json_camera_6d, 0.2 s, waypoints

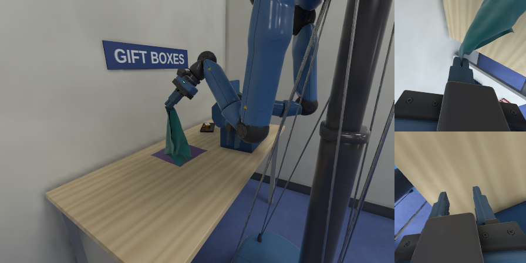R 187 67 962, -3 96 26, -59 -23 77, 44. L -114 -111 751, -68 70 22, 57 69 -44, 2. Base. Camera 471, -4 -95 -31
{"right": {"position": [0.187, 0.067, 0.962], "rotation": [-0.805, 0.132, -0.578, -0.592, -0.229, 0.772], "gripper": 0.044}, "left": {"position": [-0.114, -0.111, 0.751], "rotation": [0.461, 0.174, 0.870, 0.574, 0.690, -0.441], "gripper": 0.002}, "base": [0.000, 0.000, 0.000]}

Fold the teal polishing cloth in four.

{"right": {"position": [0.186, 0.068, 0.962], "rotation": [-0.806, 0.126, -0.578, -0.591, -0.227, 0.774], "gripper": 0.044}, "left": {"position": [-0.113, -0.111, 0.751], "rotation": [0.461, 0.173, 0.871, 0.573, 0.691, -0.441], "gripper": 0.000}, "base": [0.000, 0.000, 0.000]}
